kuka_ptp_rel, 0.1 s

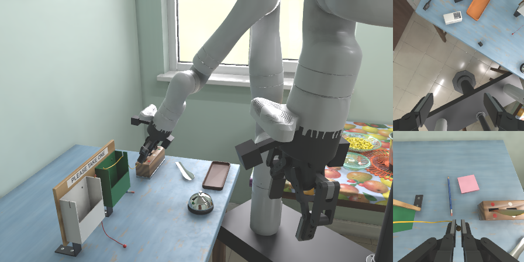R joints -47 7 12 133 -13 9 14, 282 -679 139, 28 -44 -86, -84 -54 0, 9. L joints 39 23 6 54 -6 97 -9, 454 13 374, 4 -11 -99, -44 -89 8, 85. Camera 836 261 686, -59 -71 -39, -76 64 -1

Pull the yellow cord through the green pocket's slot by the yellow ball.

R: PTP_REL {A1 -1.68, A2 1.81, A3 -3.54, A4 0.88, A5 -1.32, A6 -2.56, A7 1.06}
R: GRIP(4.8)
L: PTP_REL {A1 0.03, A2 0.05, A3 0.00, A4 -0.08, A5 0.01, A6 0.04, A7 -0.04}
